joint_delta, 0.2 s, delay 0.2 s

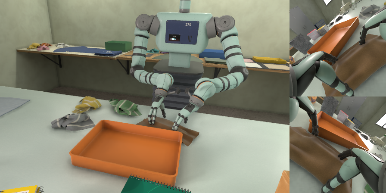R joints 21 7 -41 92 10 -94 108, 457 -46 22, 11 18 -98, 89 -46 2, 81, tips 13 -11 103, 18 89 104, 4 90 105. L joints 36 24 -40 81 56 -60 34, 513 62 37, -9 -19 -98, -89 46 0, 81, tips 13 10 103, 18 -89 104, 4 -90 106. Torso joints 297. Base. Camera 1283 77 470, -90 -22 -37, -25 97 3

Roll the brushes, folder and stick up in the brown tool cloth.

R500501498496498506500500t500500500i500499500m500499500 L493492495476486532478500t500500500i500499500m500500500 B500500500
